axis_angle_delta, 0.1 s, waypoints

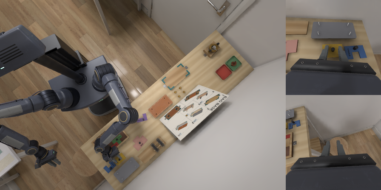R 458 -382 113, 74 2 -67, 3 -100 0, 21. L 635 -11 41, 74 13 -66, 17 -99 0, 32. Base. Camera 391 305 1256, -9 5 -100, 45 90 1

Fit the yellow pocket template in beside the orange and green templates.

right position: -0.1 0.0 0.0; rotation: -0.09 0.00 1.00 0.4
left position: 0.7 0.1 -1.6; rotation: -0.52 0.45 -0.73 0.2
base: 0.0 -0.1 -0.1
